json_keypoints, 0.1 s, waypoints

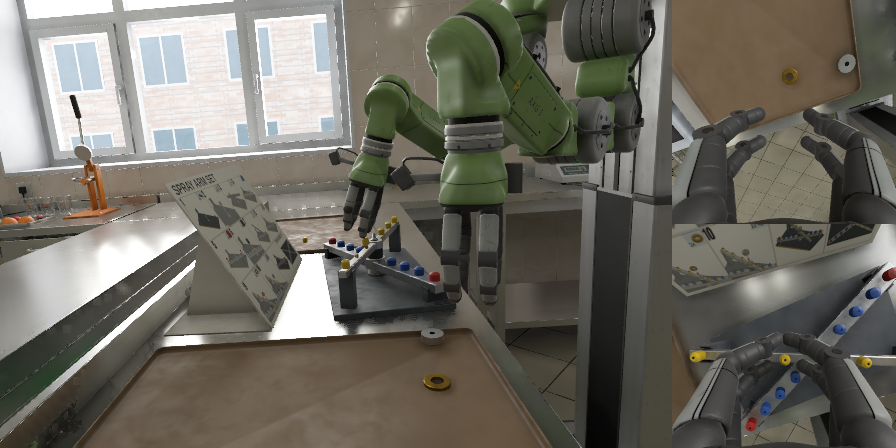R 524 131 137, 29 -9 -95, -27 -96 1, 0, tips 18 -7 146, 18 6 146, -18 23 146, -18 -21 146. L 400 529 148, 0 0 -100, -37 -93 0, 41, tips 19 28 146, 18 -29 146, -18 -29 146, -18 29 146. Base. Camera 537 1016 327, 3 -98 -20, -100 -2 -7
{"right": {"points": [489.5, 141.5, 251.2, 526.5, 140.7, 136.7, 521.1, 121.4, 136.8], "thumb": [18.4, -7.2, 145.6], "index": [18.4, 6.1, 145.6], "middle": [-18.4, 22.7, 146.3], "ring": [-18.4, -21.1, 146.3]}, "left": {"points": [399.9, 529.1, 267.6, 388.6, 500.4, 147.7, 411.5, 557.2, 147.6], "thumb": [18.7, 28.3, 146.2], "index": [18.4, -28.9, 146.3], "middle": [-18.4, -28.9, 146.0], "ring": [-18.4, 28.6, 146.3]}, "base": [0.0, 0.0, 0.000]}

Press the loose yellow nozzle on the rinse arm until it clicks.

{"right": {"points": [471.9, 147.2, 246.7, 524.8, 140.5, 138.7, 518.8, 121.5, 138.8], "thumb": [18.4, -6.1, 145.5], "index": [18.4, 3.1, 143.9], "middle": [-18.4, 23.1, 146.4], "ring": [-18.4, -20.9, 146.1]}, "left": {"points": [400.5, 528.3, 267.5, 389.1, 499.7, 147.6, 412.1, 556.6, 147.5], "thumb": [18.7, 28.8, 146.2], "index": [18.4, -29.0, 146.2], "middle": [-18.4, -29.1, 146.0], "ring": [-18.4, 28.3, 146.2]}, "base": [0.0, 0.2, 0.000]}
